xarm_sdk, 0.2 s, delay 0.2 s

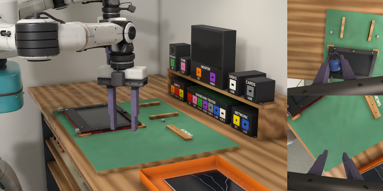R 394 -332 98, 0 0 -100, 82 -57 0, 50. L 474 132 193, 0 0 -100, 34 -94 0, 31. Base. Camera 112 -1463 489, 28 93 -25, 96 -29 -2
right.set_servo_cartesian([394.5, -332.0, 98.3, 179.8, 0.0, 55.4])
right.set_gripper_position(330)
left.set_servo_cartesian([474.4, 131.8, 193.3, 179.9, 0.1, 20.0])
left.set_gripper_position(206)
base.move(0.0, 0.0, 0.0)

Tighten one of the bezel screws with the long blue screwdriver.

right.set_servo_cartesian([394.6, -332.0, 98.3, 179.8, 0.0, 55.4])
left.set_servo_cartesian([474.8, 131.1, 189.9, 179.9, 0.2, 61.2])
left.set_gripper_position(3)
base.move(0.1, 0.1, 0.0)
